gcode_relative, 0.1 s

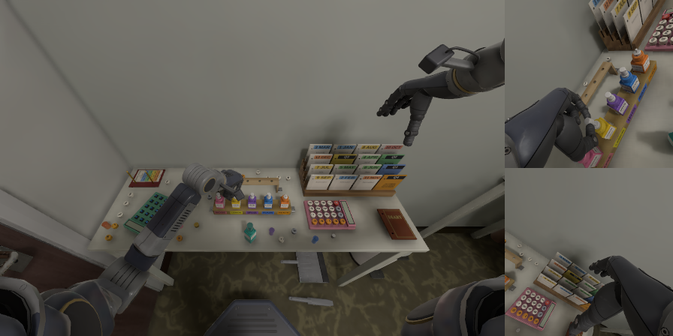R 484 -343 434, 0 0 -100, 100 0 0, 96, tips 15 -12 123, 21 106 124, 4 106 125, -13 107 122, -28 104 102. L 503 66 113, 0 0 -100, -87 49 0, 2, tips 18 -34 106, 19 -57 108, 7 -44 66, -10 -40 59, -21 -40 53. Base. Head 0 48. Camera 112 -2 693, 67 0 -74, 0 -100 0

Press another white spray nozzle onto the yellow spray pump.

T2 G91 G1 X0.5 Y0.3 Z-1.5 A1.6 B-2.0 C0.3 S0.2
